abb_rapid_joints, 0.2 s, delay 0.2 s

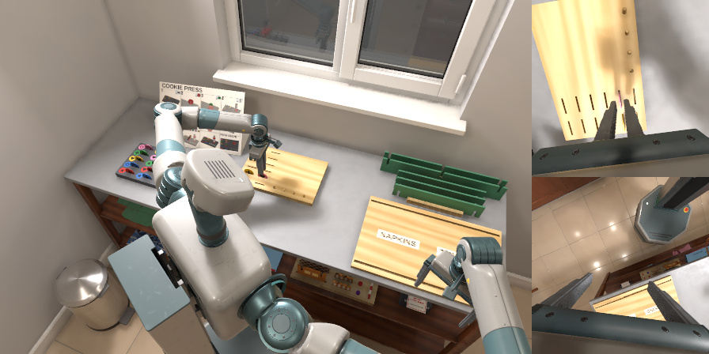R joints 106 71 -92 122 -79 98 -128, 470 -393 333, 0 0 -100, 0 100 0, 128. L joints 58 71 -76 107 -105 78 -22, 505 462 76, 0 0 -100, -86 -52 0, 17. Torso joints 722. Base. Camera -101 -451 1330, 36 53 -77, 80 -60 -4
T_ROB_R: MoveAbsJ [105.7,71.0,-92.5,122.0,-79.1,97.7,-128.5], vmax, fine, tool0;
T_ROB_R: g_MoveTo 128.0;
T_ROB_L: MoveAbsJ [58.3,70.6,-75.7,107.3,-104.8,77.9,-22.0], vmax, fine, tool0;
T_ROB_L: g_MoveTo 17.4;
Set_torso [722.0];
Set_base [0.0,0.0,0.0];

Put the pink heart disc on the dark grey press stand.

T_ROB_L: MoveAbsJ [56.7,69.7,-76.3,105.7,-106.1,76.0,-22.3], vmax, fine, tool0;
Set_base [-0.1,0.2,0.0];
